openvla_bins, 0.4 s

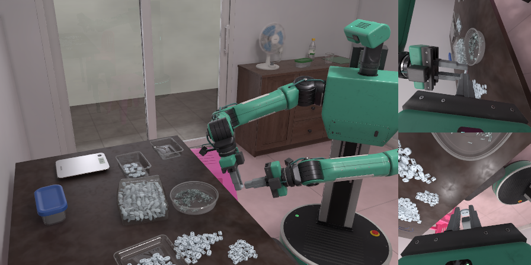R 137 182 1218, 31 92 23, 27 -32 91, 21. L 170 180 1206, -91 24 34, 32 93 19, 0. Camera 796, 1 -91 -41

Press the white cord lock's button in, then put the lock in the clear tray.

128 128 128 128 128 128 0 116 132 133 128 128 128 0
